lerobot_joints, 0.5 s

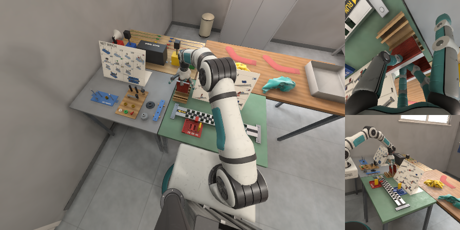R joints -28 59 65 -3 52 31, 680 325 163, 7 0 -100, 100 -1 7, 10, tips 0 -13 145, 97 -31 142, 7 11 145, -6 11 145, -90 -30 145. Torso joints 799. Base. Camera 6 208 925, 44 13 -89, 29 -96 0
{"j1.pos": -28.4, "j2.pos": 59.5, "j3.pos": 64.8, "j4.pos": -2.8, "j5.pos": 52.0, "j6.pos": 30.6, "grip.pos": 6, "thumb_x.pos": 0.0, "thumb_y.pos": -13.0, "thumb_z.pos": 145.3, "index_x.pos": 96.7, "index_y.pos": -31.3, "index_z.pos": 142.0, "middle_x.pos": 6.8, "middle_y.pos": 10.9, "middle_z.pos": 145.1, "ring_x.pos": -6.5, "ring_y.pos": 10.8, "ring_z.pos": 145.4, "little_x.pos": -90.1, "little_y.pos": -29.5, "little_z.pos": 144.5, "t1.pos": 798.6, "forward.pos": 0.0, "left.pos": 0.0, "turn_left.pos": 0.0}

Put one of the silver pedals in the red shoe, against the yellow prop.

{"j1.pos": -28.3, "j2.pos": 50.0, "j3.pos": 70.0, "j4.pos": -1.7, "j5.pos": 58.1, "j6.pos": 33.2, "grip.pos": 0, "thumb_x.pos": 0.0, "thumb_y.pos": 11.2, "thumb_z.pos": 127.7, "index_x.pos": 96.0, "index_y.pos": -31.4, "index_z.pos": 142.3, "middle_x.pos": -1.2, "middle_y.pos": -8.2, "middle_z.pos": 132.1, "ring_x.pos": 1.5, "ring_y.pos": -9.2, "ring_z.pos": 131.4, "little_x.pos": -90.0, "little_y.pos": -29.7, "little_z.pos": 144.7, "t1.pos": 798.7, "forward.pos": 0.0, "left.pos": 0.0, "turn_left.pos": 0.0}
